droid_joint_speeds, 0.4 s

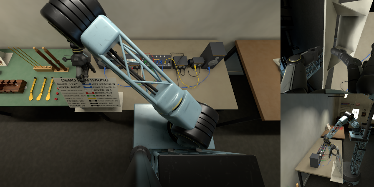R joints -59 55 -16 85 41 76 24, 392 579 345, -61 1 -79, 79 1 -61, 22, tips 0 -25 175, 30 123 158, 0 20 176, -30 123 158. Torso joints 779. Base. Head 0 69. Camera -4 204 1104, 36 0 -93, 0 -100 0

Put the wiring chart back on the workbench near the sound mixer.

[0.00, 0.00, 0.00, 0.01, 0.00, -0.01, 0.00, 0.84, 0.000, -0.012, 0.008, 0.000, 0.015, -0.013, 0.000, 0.026, 0.012, 0.000, 0.009, -0.011, 0.000, 0.000, 0.000, 0.000, 0.00, 0.00]
